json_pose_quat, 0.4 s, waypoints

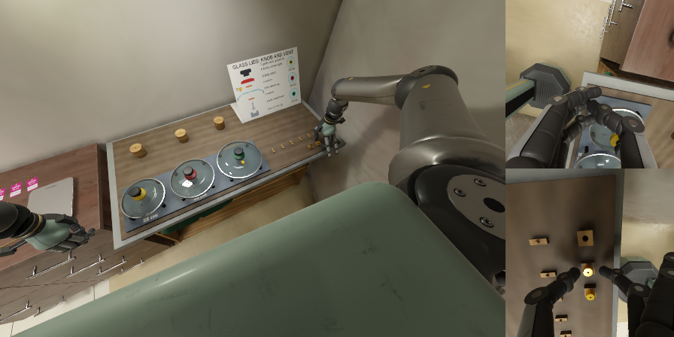R 514 -577 37, -2 0 -100, -100 -7 2, 28, tips 0 -24 145, 23 103 129, 0 22 146, -23 103 129. L 406 443 156, 0 0 -100, 98 20 0, 0, tips 0 5 140, 23 7 141, 0 -6 146, -23 7 141. Base. Camera 115 -26 735, 47 -20 -86, -38 -92 0
{"right": {"position": [0.514, -0.577, 0.037], "rotation": [0.008, 0.731, -0.683, -0.005], "gripper": 0.028, "thumb": [0.000, -0.024, 0.145], "index": [0.023, 0.103, 0.129], "middle": [0.000, 0.022, 0.146], "ring": [-0.023, 0.103, 0.129]}, "left": {"position": [0.406, 0.443, 0.156], "rotation": [0.001, -0.631, -0.776, 0.000], "gripper": 0.000, "thumb": [0.000, 0.005, 0.140], "index": [0.023, 0.007, 0.141], "middle": [0.000, -0.006, 0.146], "ring": [-0.023, 0.007, 0.141]}, "base": [0.000, 0.000, 0.000]}

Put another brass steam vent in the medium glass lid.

{"right": {"gripper": 0.017, "thumb": [0.000, -0.018, 0.145], "middle": [0.000, 0.015, 0.146]}, "left": {"thumb": [0.000, 0.014, 0.143], "index": [0.023, -0.002, 0.146], "middle": [0.000, -0.005, 0.147], "ring": [-0.023, -0.002, 0.146]}}
